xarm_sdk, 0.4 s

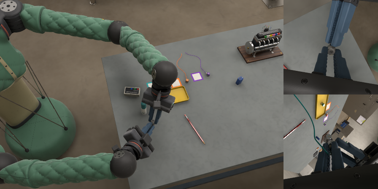R 986 174 230, -15 91 -40, -78 14 60, 6. L 981 206 236, 8 -41 -91, -98 -18 0, 14. Camera 1230 -155 1108, -34 41 -84, 80 60 -3
right.set_servo_cartesian([986.3, 174.2, 230.0, 123.4, 43.6, -146.4])
right.set_gripper_position(44)
left.set_servo_cartesian([980.7, 206.4, 235.9, -179.8, -24.6, -79.6])
left.set_gripper_position(108)

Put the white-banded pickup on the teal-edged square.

right.set_servo_cartesian([986.4, 174.1, 229.7, 124.8, 45.4, -144.7])
right.set_gripper_position(138)
left.set_servo_cartesian([980.6, 206.7, 235.5, -179.9, -24.5, -79.6])
left.set_gripper_position(2)
